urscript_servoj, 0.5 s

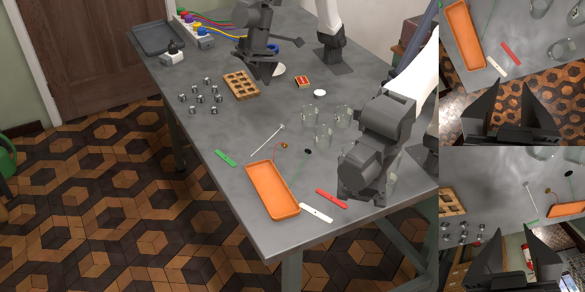R joints 33 20 76 62 89 20, 399 -62 142, 30 21 -93, -23 96 14, 45. L joints -28 12 95 75 74 37, 346 366 119, 10 -27 -96, -89 40 -20, 45. Camera 748 987 828, -15 -75 -64, -96 26 -9
servoj([0.5691, 0.3575, 1.3282, 1.0796, 1.5563, 0.3576]) # right
rq_move(102) # right
servoj([-0.4807, 0.2165, 1.6561, 1.3091, 1.2830, 0.6407]) # left
rq_move(102) # left

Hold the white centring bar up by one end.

servoj([0.7006, 0.4295, 1.2872, 0.9504, 1.6080, 0.4427]) # right
servoj([-0.5367, 0.2598, 1.7061, 1.2222, 1.2006, 0.9107]) # left
